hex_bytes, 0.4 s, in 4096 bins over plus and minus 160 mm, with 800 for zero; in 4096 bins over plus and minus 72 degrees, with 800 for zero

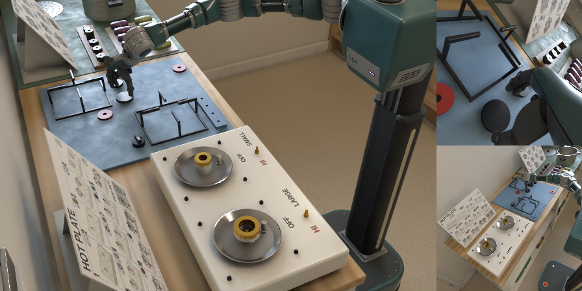R -329 850 1300, 0 100 0, -74 0 67, 68, tips 15 5 124, 24 88 125, 6 88 125, -10 40 66, -21 39 60. Base. Camera 1767, -1 65 76, 100 2 0

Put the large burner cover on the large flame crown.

7FF7DA90D8008008004A2800800800800800800800800800800800800800800800800800800
